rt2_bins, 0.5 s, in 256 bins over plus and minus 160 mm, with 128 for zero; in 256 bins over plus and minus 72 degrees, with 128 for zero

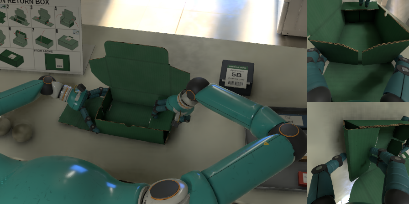R 531 -115 73, 18 47 -86, -9 88 46, 55, tips 0 -36 145, 12 36 146, -12 36 146. L 549 115 25, 2 -91 -42, -100 1 -7, 126, tips 0 92 134, 12 -84 139, -12 -80 141. Base. Camera -245 -333 1061, 63 21 -75, 25 -97 -6

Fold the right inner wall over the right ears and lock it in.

0 131 142 122 96 127 121 190 128 133 128 128 123 128 128 123 128 128 128 128 128 128 128 0 128 128 128 128 128 128 128 128 128 128 128 128
